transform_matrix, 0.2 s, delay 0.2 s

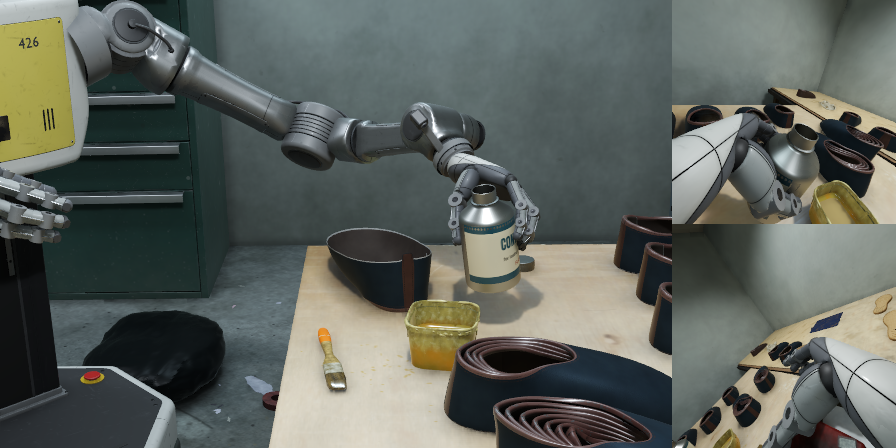R 626 -196 298, 37 86 -35, 92 -39 3, 104, tips 9 -10 133, 25 112 135, 7 113 135, -11 113 131. L 781 390 140, 43 -62 -66, -86 -50 -9, 71, tips 12 -9 134, 25 -96 136, 6 -97 135, -12 -96 131. Camera 1698 -728 644, -70 63 -32, 68 74 -3
right matrix: 0.108 0.922 0.372 0.626 0.339 -0.385 0.858 -0.196 0.935 0.034 -0.354 0.298; gripper: 0.104; thumb: 0.009 -0.010 0.133; index: 0.025 0.112 0.135; middle: 0.007 0.113 0.135; ring: -0.011 0.113 0.131
left matrix: 0.274 -0.860 0.431 0.781 -0.603 -0.502 -0.620 0.390 0.749 -0.090 -0.656 0.140; gripper: 0.071; thumb: 0.012 -0.009 0.134; index: 0.025 -0.096 0.136; middle: 0.006 -0.097 0.135; ring: -0.012 -0.096 0.131

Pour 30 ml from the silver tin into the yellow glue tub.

right matrix: 0.106 0.922 0.371 0.626 0.339 -0.385 0.859 -0.196 0.935 0.034 -0.353 0.298
left matrix: 0.310 -0.832 0.459 0.806 -0.778 -0.500 -0.380 0.352 0.546 -0.240 -0.803 0.149; gripper: 0.056; thumb: 0.014 -0.043 0.128; index: 0.024 -0.077 0.135; middle: 0.006 -0.086 0.134; ring: -0.011 -0.090 0.131
